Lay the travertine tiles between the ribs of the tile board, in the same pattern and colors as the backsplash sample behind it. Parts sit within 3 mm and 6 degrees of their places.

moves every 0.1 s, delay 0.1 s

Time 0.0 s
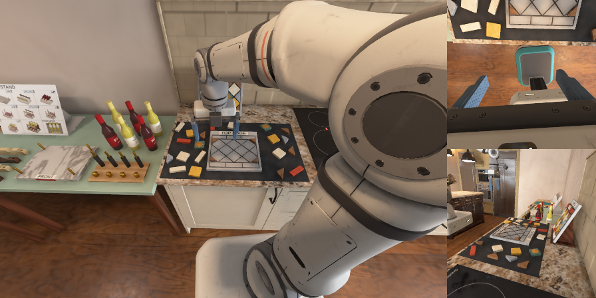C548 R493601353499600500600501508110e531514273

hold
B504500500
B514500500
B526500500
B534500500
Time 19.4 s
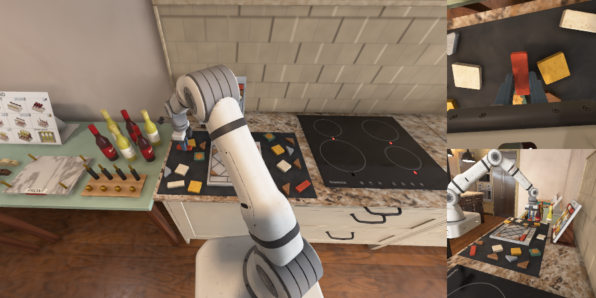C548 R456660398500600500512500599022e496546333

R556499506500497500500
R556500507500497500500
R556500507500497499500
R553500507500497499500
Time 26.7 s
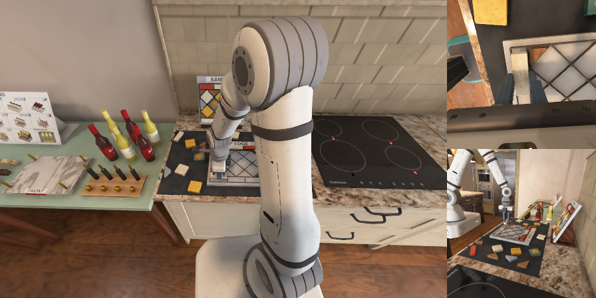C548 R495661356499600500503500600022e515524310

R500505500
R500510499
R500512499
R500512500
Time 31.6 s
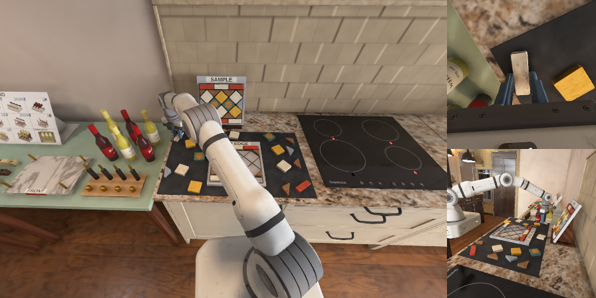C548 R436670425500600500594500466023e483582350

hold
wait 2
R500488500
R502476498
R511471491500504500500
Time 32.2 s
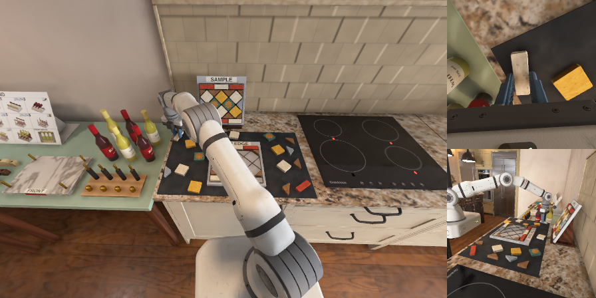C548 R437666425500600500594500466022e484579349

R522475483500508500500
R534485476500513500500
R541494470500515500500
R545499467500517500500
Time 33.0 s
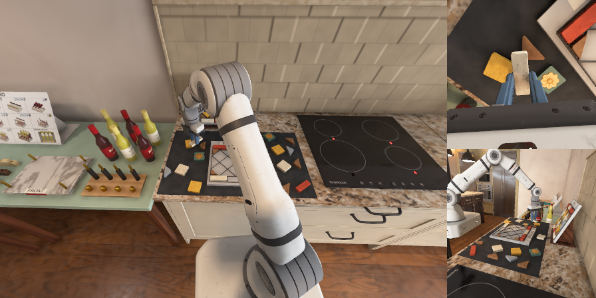C548 R468659402499600501572501431022e501545335

R545499467500517500500
R544499467499517499500
R544499467499517499500
R545500467499517500500
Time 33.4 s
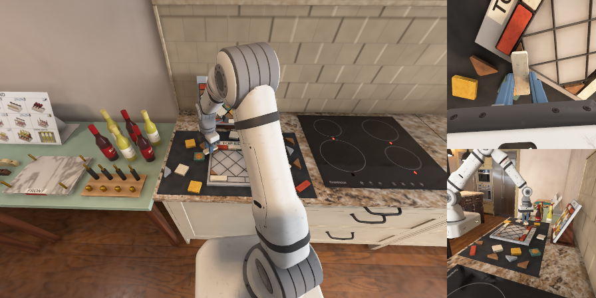C548 R487659388499600501552501415022e511535326

R545500466500517500500
R545500467500517499500
R544500467499517499500
R544500467499517500500
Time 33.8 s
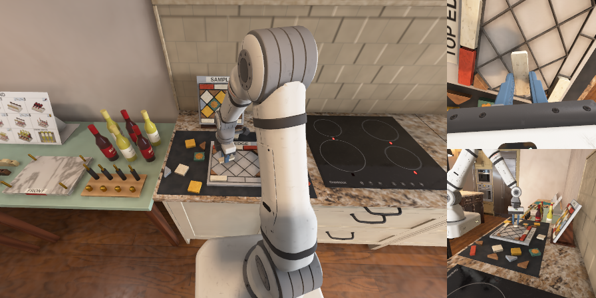C548 R505659374499600501530501404022e520527318

R545499467500517500500
R545499467500517500500
R543500468499516499500
R536503474499513499500
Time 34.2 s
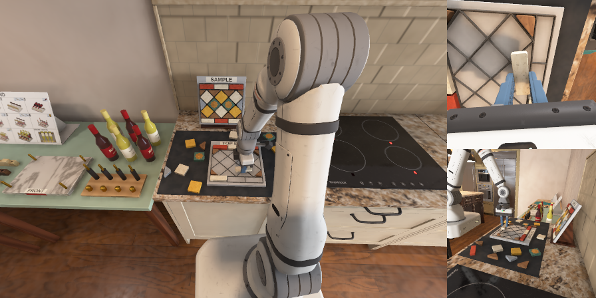C548 R524659360499600501505501400022e529522310

R526505481500510499500
R513504490
hold
R500500500
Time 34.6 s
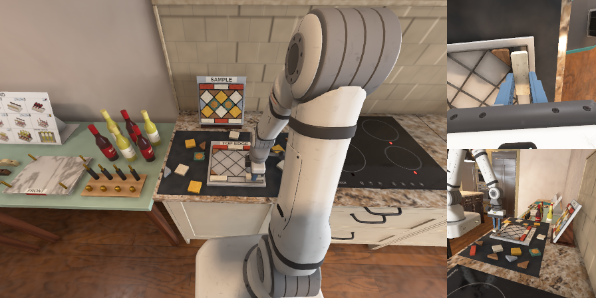C548 R531661355500600501497501400022e532521308

hold
R500501500
R500504501
R500509501
R501512501
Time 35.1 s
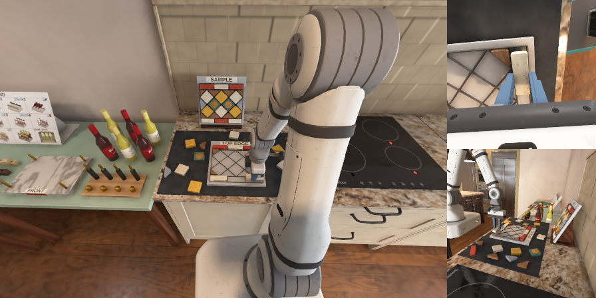C548 R531662355500600501497501400022e532522310

R501512500
R500509500
R499505500500500500510
R500502500500500500506
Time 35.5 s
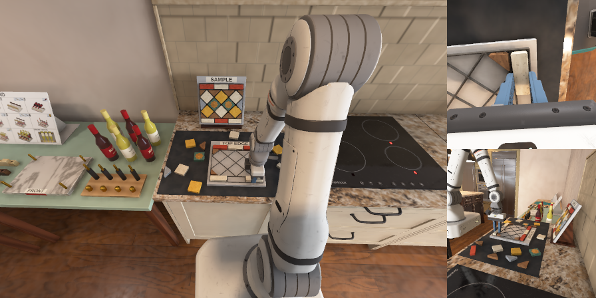C548 R531666355500600500497500400022e532524314

hold
R500500500
hold
hold
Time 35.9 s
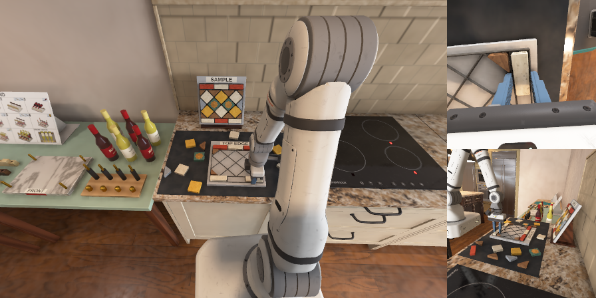C548 R531667355500600500497500400028e532524314

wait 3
R500490500
R502481500500499500503
R512481497500496500500
R524489495500492500500
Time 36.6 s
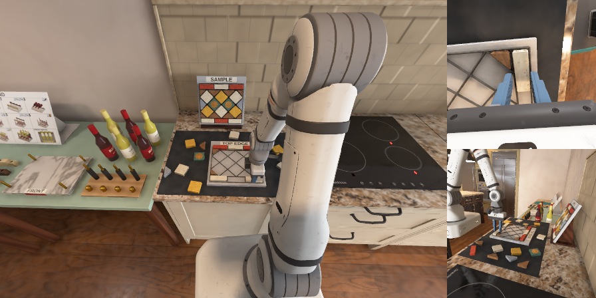C548 R531662355500600501498501400031e533522309

R537495494500488500500
R545498493500486500500
R549500492500484500500
R549501492500484500500
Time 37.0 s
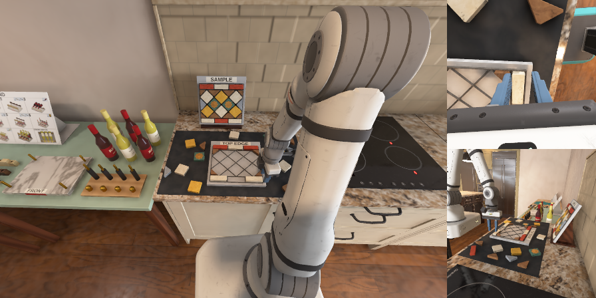C548 R547660352499600501515501401031e541521306

R549500492500484499500
R549500491499484499500
R549500491499483499500
R548502492500484499500
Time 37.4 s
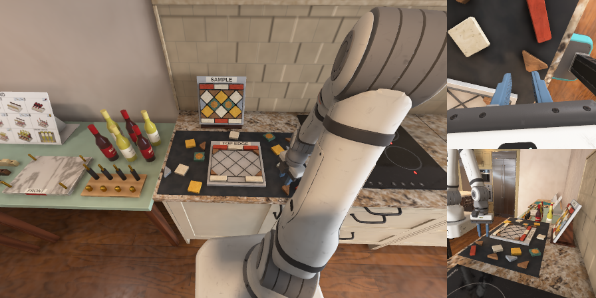C548 R567660349499600500538501407031e550522305

R540509494500487499500
R529515495500490499500
R515512498
hold
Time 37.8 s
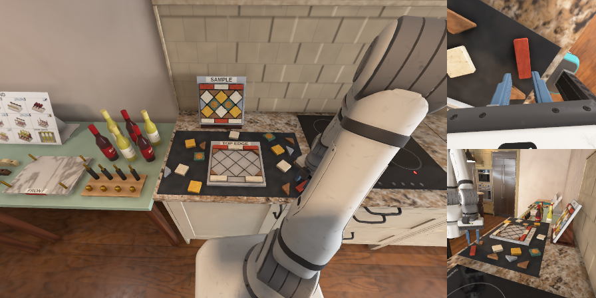C548 R582664346499600501553501415031e558525307

R500500500
R500500500500500500500
hold
hold
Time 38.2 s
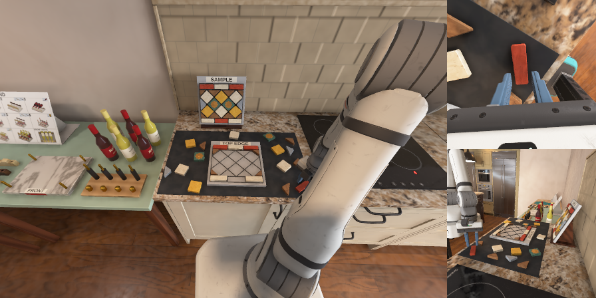C548 R583664346500600501554501416031e558525307

R499505500
R499511501
R500513501
R500511500
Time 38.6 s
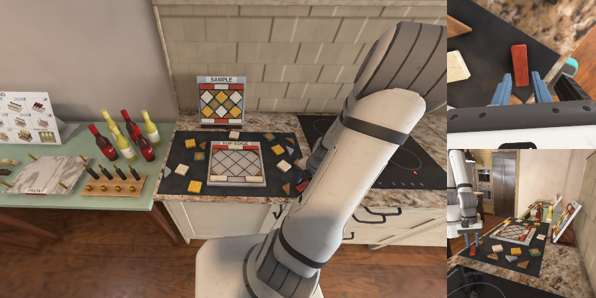C548 R582667347500600500554501416031e560527310

R500507499
R500504500
hold
hold
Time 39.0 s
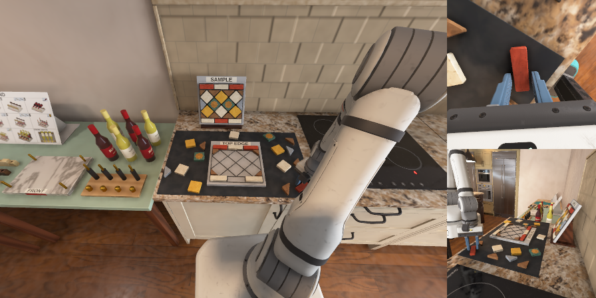C548 R582670347500600500553501416031e561528312

R500500500500500500468
hold
hold
hold
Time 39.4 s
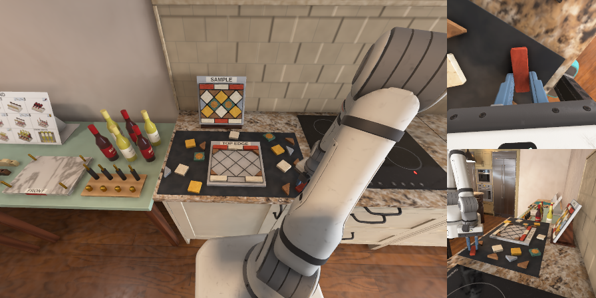C548 R582670347500600500553501416023e561528312

hold
hold
R500488499
R498476500
R486472501500503500500
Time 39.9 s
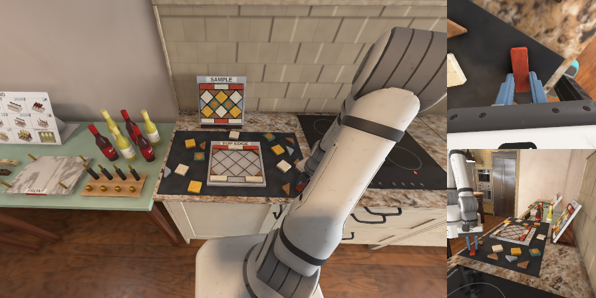C548 R582667346500600501554501416022e558525308

R471477503500507500500
R457486506500510500500
R447495507500512500500
R443499507500513501500
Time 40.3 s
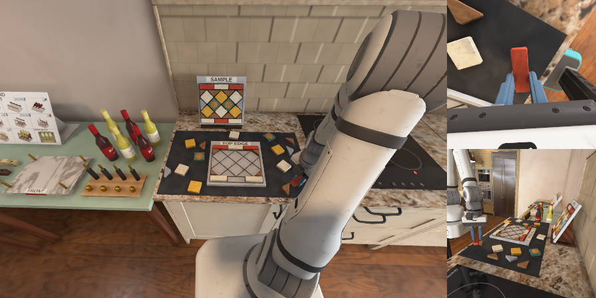C548 R569659348500600500544500410022e548521304

R442500507500514501500
R442500507501514501500
R442500507501514501500
R442500507500513501500
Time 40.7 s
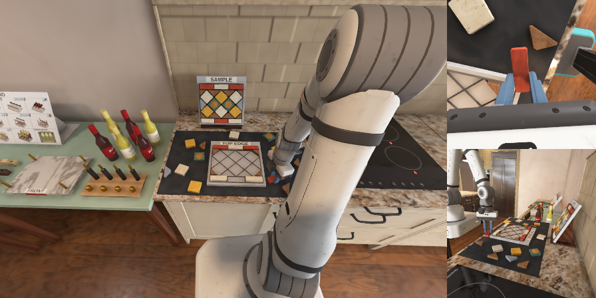C548 R545659351500600501525501403022e537520304

R443500507500513501500
R442501507500514501500
R444501507500514501500
R454503506500511501500
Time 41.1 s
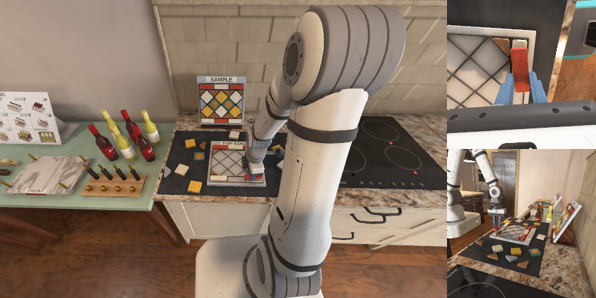C548 R521659354500600501506501400022e527521307

R466505504500508501500
R482504502
R493502501
hold
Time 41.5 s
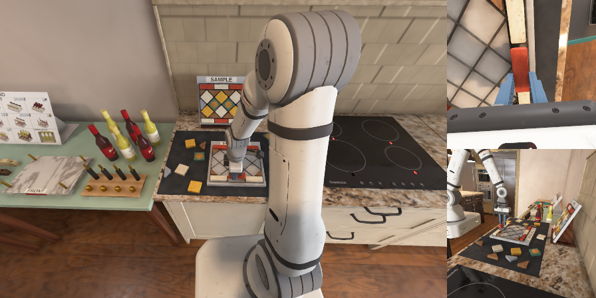C548 R510661356500600501496501400022e522522309

hold
R501505500
R502510500
R501513500
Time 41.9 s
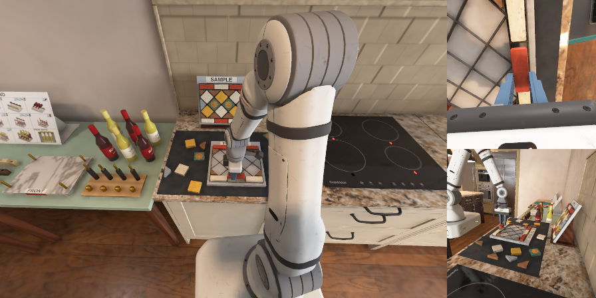C548 R510662356499600501496501400022e522523311

R500512500
R500509500
R500505500500500500510
R500502500500500500506
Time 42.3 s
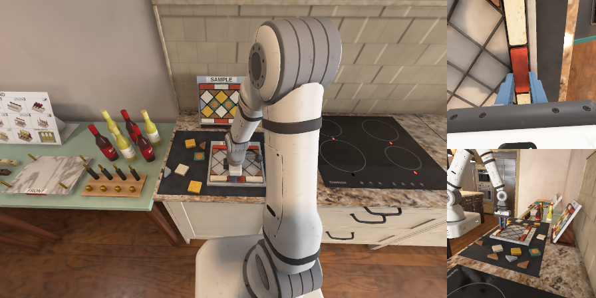C548 R510667356499600501497501400023e521525315

hold
hold
hold
hold
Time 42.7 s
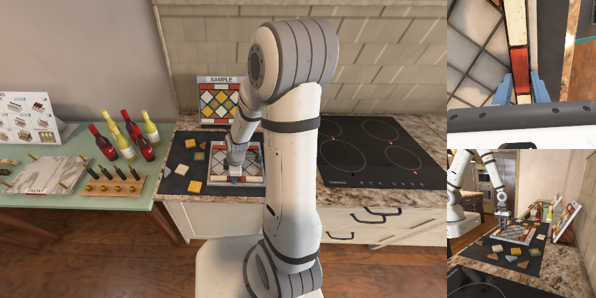C548 R510667356499600501496501400028e521525315

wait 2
R500490500
R499481501500500500529
R491481507
R481488515
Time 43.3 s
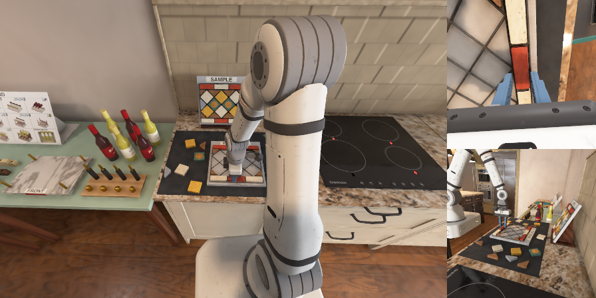C548 R509662356499600501496501400028e522523311

R471495525500499500500
R465499530500498500500
R462500532500498500500
R461500532
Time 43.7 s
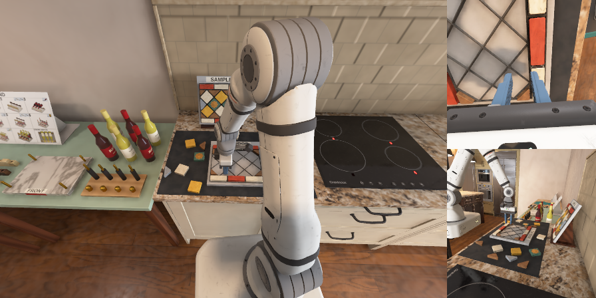C548 R497660367500600500498500400035e515527316

R461500532500499500500
R461500532500498500500
R461500532
R463501530
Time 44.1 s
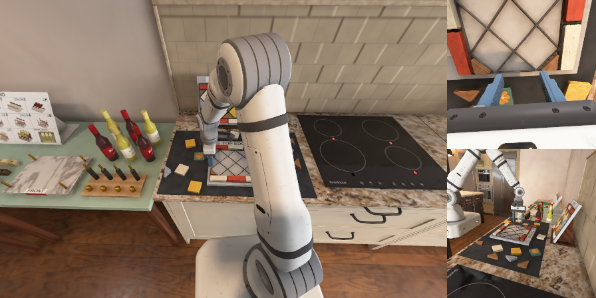C548 R481660380500600500501500400057e507534324

R470507525500499501500
R478513518
R488510510501499500500
hold
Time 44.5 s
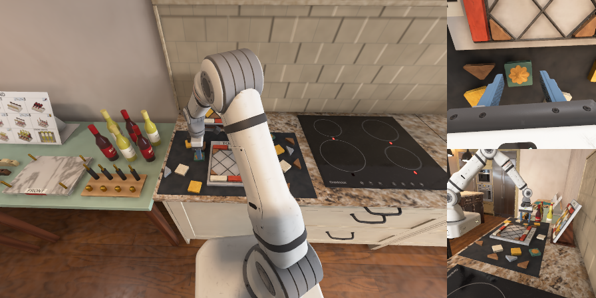C548 R469664390500600500502500400057e501541330

hold
R501500499
hold
hold
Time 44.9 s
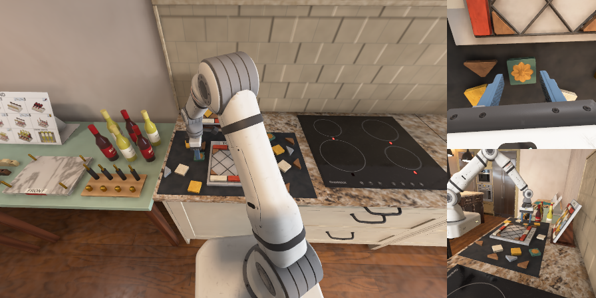C548 R469664390500600501502501400057e501541330

R500506500
R500513499
R500515500
R500512500
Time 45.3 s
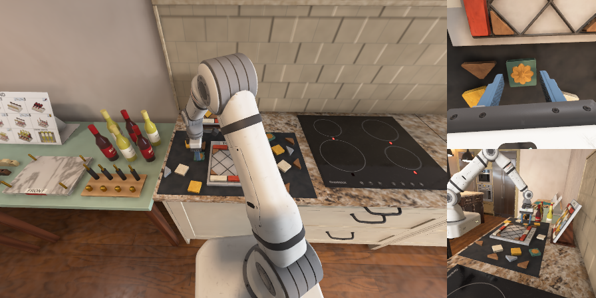C548 R469667390500600501502501400057e500543332

R500507500
hold
R500501499
R500500499500500500460
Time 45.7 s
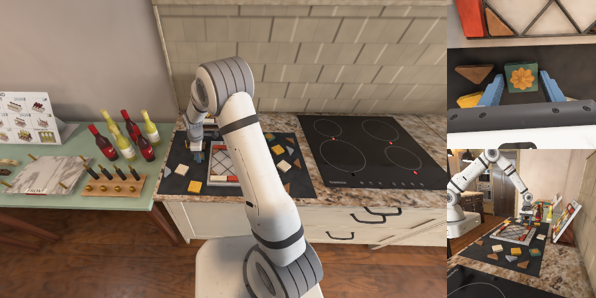C548 R469670390500600501502501400057e499544333

R500500500500500500460
R500500500500500500460
R501500500500500500460
R501500500500500500490
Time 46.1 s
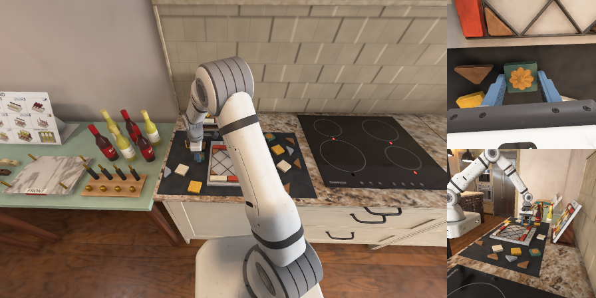C548 R469670390500600501502501400049e499544333

R500500500500500500490
R500500500500500500490
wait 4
R500488500
R502477499500498500500
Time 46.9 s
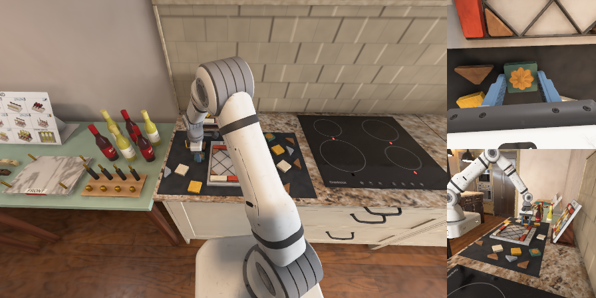C548 R469670390500600500502500400049e500544332

R513471496500492500500
R527475491500485500500
R541485488500476500500
R550494485500471500500
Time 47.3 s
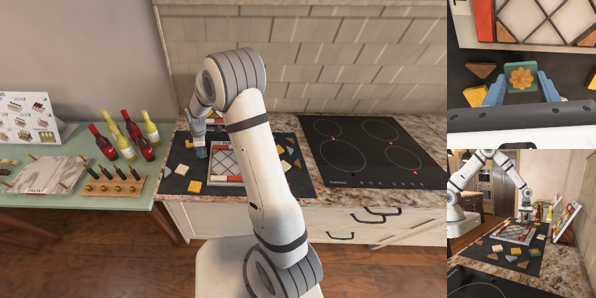C548 R476660388499600501517501402049e507536326

R554499483500468500500
R553500484500469500500
R543503487500474499500
R531505490500481499500
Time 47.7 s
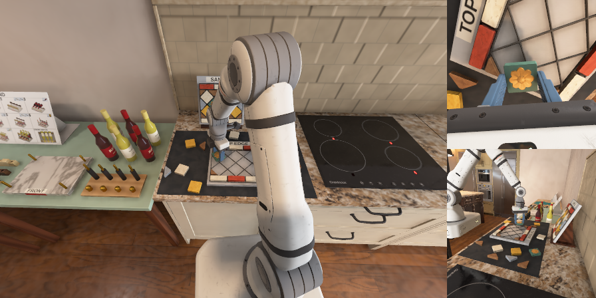C548 R498659381499600501558502418049e517530322

R516504495500490499500
R506501498
R500500500500499500500
hold
